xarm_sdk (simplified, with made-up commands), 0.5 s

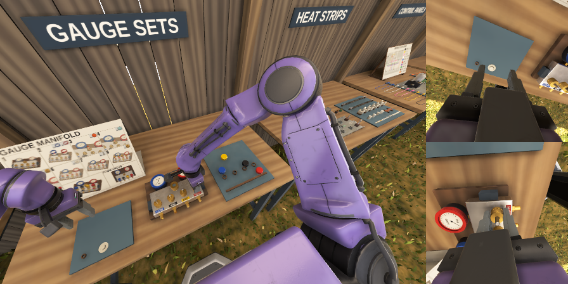R 422 -76 64, 0 0 -100, -99 -16 0, 26. L 427 306 143, 0 0 -100, 19 -98 0, 50. Base. Camera 124 -31 645, 64 -28 -72, -40 -92 0
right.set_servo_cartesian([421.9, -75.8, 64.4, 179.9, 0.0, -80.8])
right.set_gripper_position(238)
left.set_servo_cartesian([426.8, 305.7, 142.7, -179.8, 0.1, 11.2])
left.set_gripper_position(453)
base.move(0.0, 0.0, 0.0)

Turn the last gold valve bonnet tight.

right.set_servo_cartesian([422.0, -75.7, 64.3, 179.9, 0.1, -81.3])
right.set_gripper_position(328)
left.set_servo_cartesian([427.0, 305.2, 142.9, -179.8, 0.1, 11.2])
